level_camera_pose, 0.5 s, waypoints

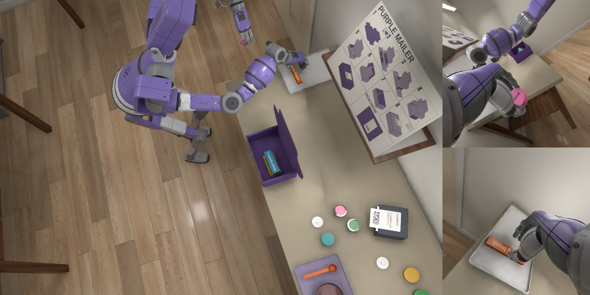R 122 1531 961, 0 100 0, 94 0 33, 35, tips 15 22 125, 21 72 125, 4 72 125, -12 72 122. L -117 1450 1085, 7 98 -20, -31 21 93, 43, tips 15 -17 125, 21 -74 125, 4 -76 125, -13 -69 122. Base. Camera 1599, -15 93 34, 99 15 0
R530883490500600500594500533035t500500500i500500500m500500500r500500500 L471863521507598480469521593043t500500500i500500500m500500500r500500500 B500500500

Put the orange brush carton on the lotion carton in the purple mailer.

R530895490 L471863521507598480469521593028t500489498i500507499m500504499
